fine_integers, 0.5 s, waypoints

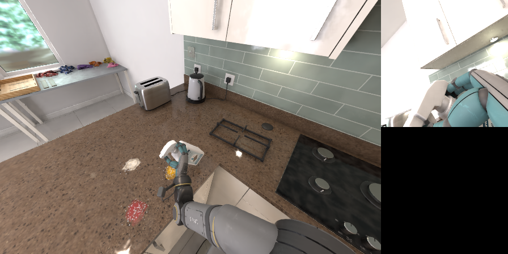R 176 485 201, 13 99 -11, 85 -5 53, 46, tips 15 6 105, 17 61 106, 3 67 105. Base. Head 43 43. Camera 0 216 619, 54 50 -68, 68 -73 0
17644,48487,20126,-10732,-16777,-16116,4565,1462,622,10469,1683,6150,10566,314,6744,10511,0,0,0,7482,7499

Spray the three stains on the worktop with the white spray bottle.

17321,47888,20078,-10352,-17087,-16423,3074,825,2124,10253,1837,5618,10513,302,6153,10384,-1,-4,0,7462,7499
